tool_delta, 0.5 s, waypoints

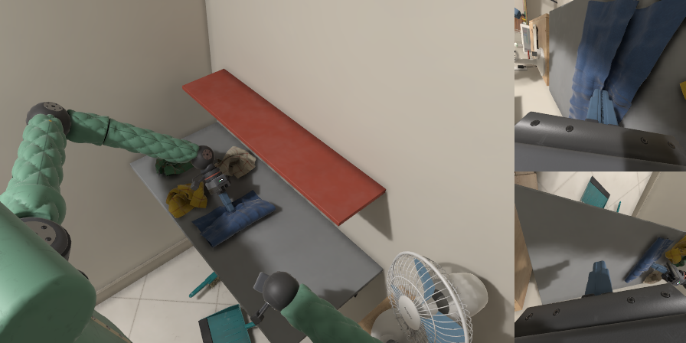R 44 1040 537, -6 87 48, -90 -25 35, 0. L -97 1131 898, 47 64 -60, -40 76 50, 2. Base. Camera 1164, 0 72 69, 100 0 0

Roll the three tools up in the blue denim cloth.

R500500500 L499508500500500500498 B500500500
